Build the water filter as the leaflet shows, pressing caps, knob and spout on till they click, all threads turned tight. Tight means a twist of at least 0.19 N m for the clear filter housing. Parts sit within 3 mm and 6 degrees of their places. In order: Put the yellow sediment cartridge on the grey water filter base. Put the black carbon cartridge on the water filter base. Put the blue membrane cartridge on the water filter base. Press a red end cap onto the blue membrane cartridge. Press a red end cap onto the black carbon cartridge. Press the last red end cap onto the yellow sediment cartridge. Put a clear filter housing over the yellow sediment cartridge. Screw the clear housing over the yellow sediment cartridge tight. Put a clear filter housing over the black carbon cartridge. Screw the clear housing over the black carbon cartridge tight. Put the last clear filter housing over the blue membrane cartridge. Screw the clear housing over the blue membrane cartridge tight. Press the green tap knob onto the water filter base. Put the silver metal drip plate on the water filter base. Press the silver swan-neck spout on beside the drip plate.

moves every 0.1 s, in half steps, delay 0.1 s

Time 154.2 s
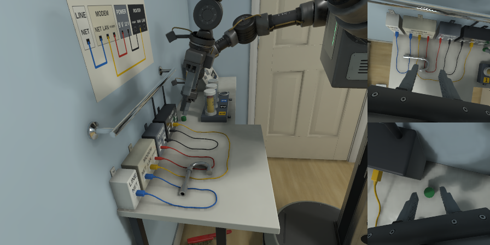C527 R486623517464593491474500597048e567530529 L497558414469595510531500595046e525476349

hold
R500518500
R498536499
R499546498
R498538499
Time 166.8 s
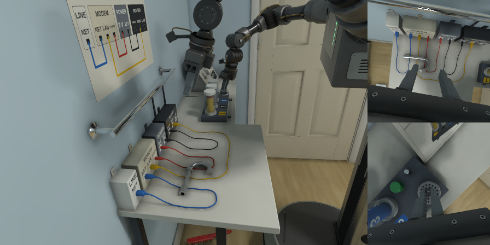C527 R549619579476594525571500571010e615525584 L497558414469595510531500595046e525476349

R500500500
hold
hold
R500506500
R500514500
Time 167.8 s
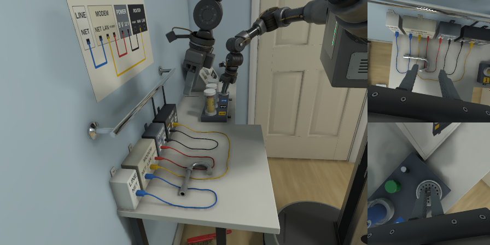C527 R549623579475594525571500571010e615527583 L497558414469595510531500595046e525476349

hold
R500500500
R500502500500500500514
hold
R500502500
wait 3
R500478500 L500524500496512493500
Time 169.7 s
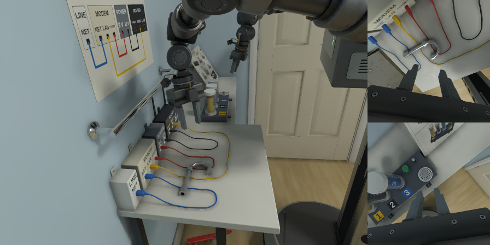C527 R564589572474594521563500578024e630503589 L497590412510598482588500548046e513493379

L488570492462556488500
L486570492462556493500
L486572492461556497500
L484578491461556499500
R501498498 L481580492461552503500
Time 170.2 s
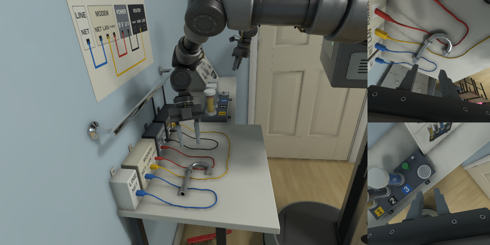C527 R565587571475595520563500578024e630502589 L494608410502586448600500503046e515509410

L485568495474540505500
L490554497484524504500
L494530498493512502500
hold
L498500499
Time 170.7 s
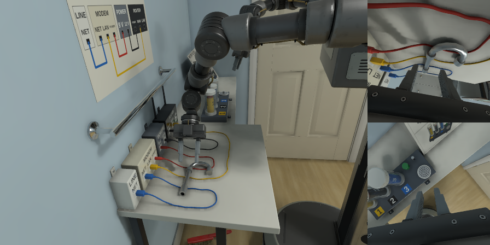C527 R565587571475595520563500578024e630502589 L491621409486575436598499478046e519522420

hold
hold
L501522498
L499542496500498500500
L499554496
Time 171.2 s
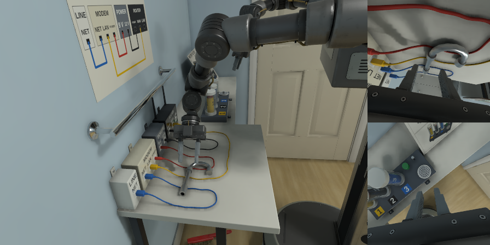C527 R565587571475595520563500578024e630502589 L491624409486575436598500478046e520526420

L499546498
L500528500
L500510500
hold
hold
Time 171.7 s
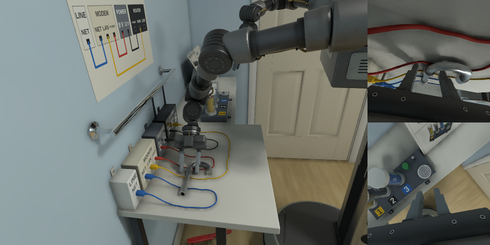C527 R565587571475595520563500578024e630502589 L491631408486575435598500479046e521533421

L501500498500500500461
hold
hold
hold
hold
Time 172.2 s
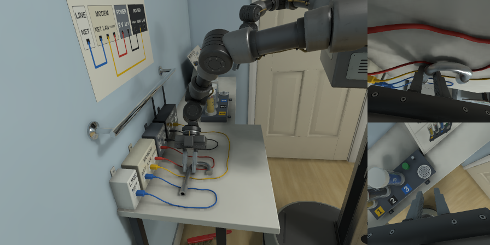C527 R565587571475595520563500578024e630502589 L491631408486575436598500479021e521533420

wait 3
L500474500
L500446500
L499414502
L502398501500498500500
L500388500
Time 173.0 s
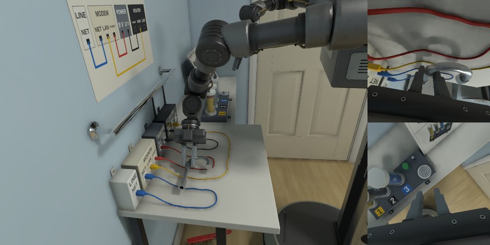C527 R565587571475595520563500578024e630502589 L491620408486575436598500479021e518520417

L500390500e499402489
L500410500e504416493
L501434498e506440495
L501466498
hold
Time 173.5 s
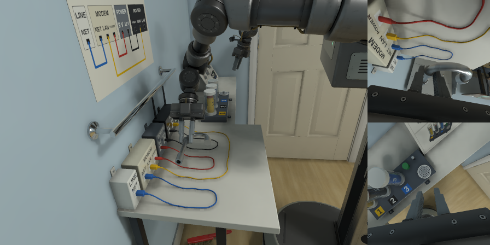C527 R565587571475595520563500578024e630502589 L491598408486575436598500479021e518502415

L500500500500500500500
hold
hold
B500500496
B500500484
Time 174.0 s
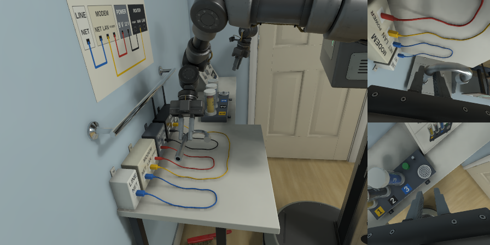C527 R565587571475595520563500578024e630502589 L491598408486575436598500479021e518502415

B500500467
R503500503 L501498504 B500500450
B500500438
R507500504 B500500429
L503498503 B500500427
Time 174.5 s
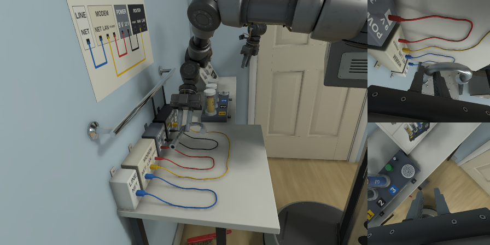C527 R587587582478595524574500568024e658502589 L489598433477575439594500465021e517502438

B500500430
B500500436
B500500447
R498500499 L499500498 B500500462
L497500495 B500500480
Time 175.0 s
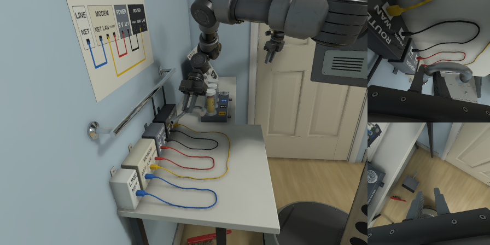C527 R623587592484595528587500549024e691502583 L493597468463575445583500445021e522502465

R494500498
R493498496 L495502494
hold
hold
hold
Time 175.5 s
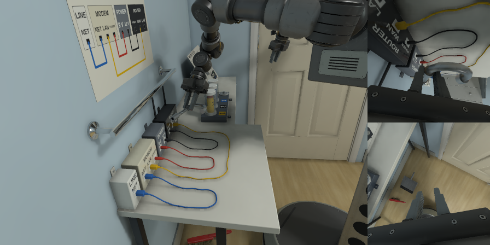C527 R625587592485595529588500547024e692502583 L493598471462575446582500443021e522502466

hold
hold
hold
L499476502505498497500e502464492
L504448507511496493500e499434481
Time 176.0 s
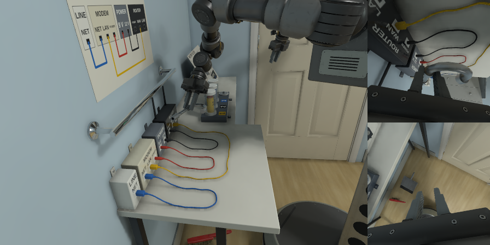C527 R625587592485595529588500547024e692502583 L494598471463575446582500443021e522501466

L511420524519494487500e495414467
L520414544524494484500
L525420568526492483500
L532436589529492482500
L535456605529490480500
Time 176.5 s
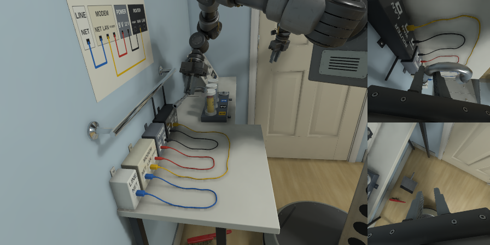C527 R626587592485595529588500547024e692502583 L498579481474588459585501447021e522483459

L537470612531490480500
L537478614533490481500
L537482612535492481500
L536482609535492481500
L535482607534490483500
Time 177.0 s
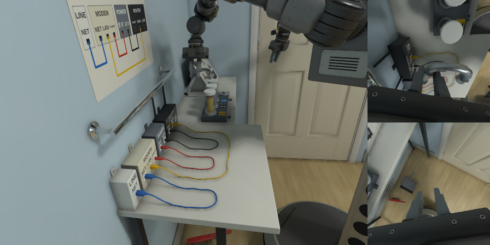C527 R626587592485595529588500547024e692502583 L506572508492598483589500454021e525483462

L534482609536490484500
L534482609536490484500
L534482609536490484500
L535482607536490484500
L534480609538490486500
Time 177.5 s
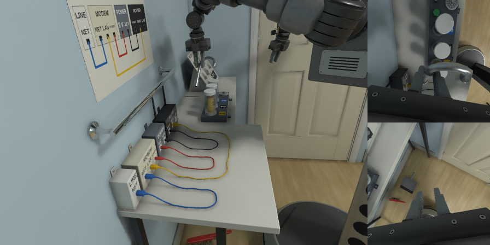C527 R626587592485595529588500547024e692502583 L515568535506599513592499462021e526488466

L534478609538490486500
L535480611538490486500
L533484612537490488500
L534500615537490488500
L531520610537490488500
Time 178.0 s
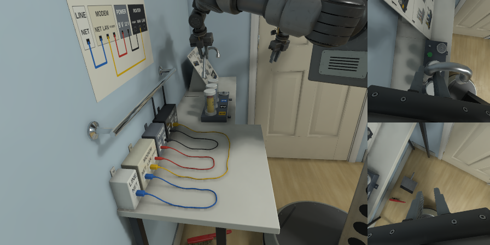C527 R625587592485595529588500547024e692502583 L523563562514589543595500469021e529496471

L528554594536490490500
L518580570536490492500
L512600543534490491500
L504604520530492492500
L500588506521494494500
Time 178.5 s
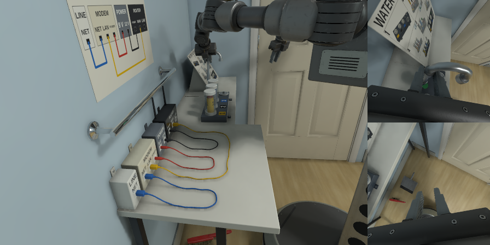C527 R626587592485595529588500547024e692502583 L528579581516572567597500477021e526518471

L500566500514496496500
L502536499
hold
hold
hold
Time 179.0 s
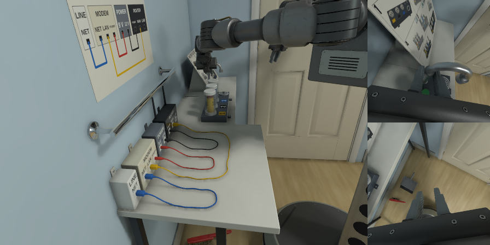C527 R626587592485595529588500547024e692502583 L528590581516566573598499479021e524527469

hold
hold
L510504509
L519506518501500502500
L524512518
L515514511
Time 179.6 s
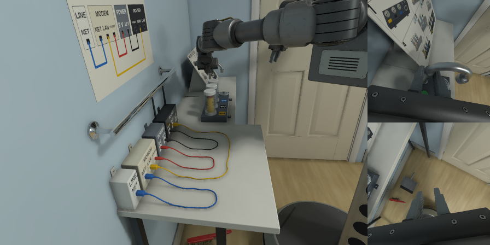C527 R626587592485595529588500547024e692502583 L531591584516566574598501479021e527528472

L505516504
L500516500
L498510499
hold
hold
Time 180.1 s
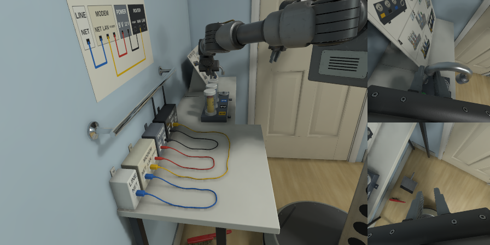C527 R625587592485595529588500547024e692502583 L531594584516566574598500479021e529530473

hold
L500514500
L500526500
L501534498
L500528500
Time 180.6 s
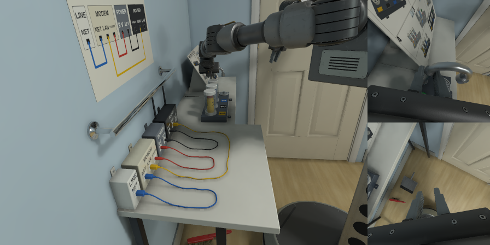C527 R625587592485595529588500547024e692502583 L531598584515566574598501479021e530533473

L501526498
L501534498
L499536498
L498536499
hold
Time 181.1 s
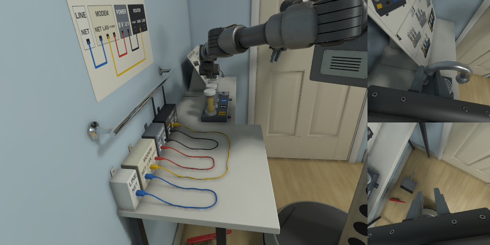C527 R626586591484594529588500547024e692502583 L531599584516563576598501479021e530535473

hold
hold
L500522500
L500512500
L500504500
L500496500
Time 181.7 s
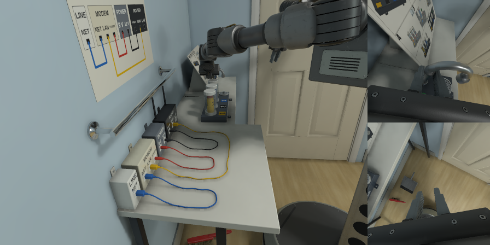C527 R626587592485595529588500547024e692502583 L531599584516565575598501479021e530534473

L500494500
hold
hold
L500494500500500500521
hold
hold
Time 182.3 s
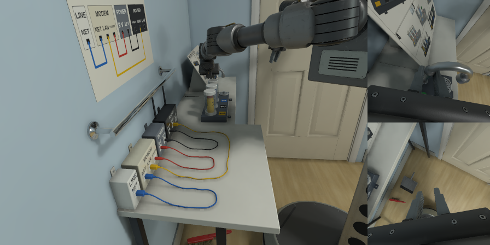C527 R625587592485595529588500547024e692502583 L531599584516566574598500479023e530533473

hold
hold
hold
hold
hold
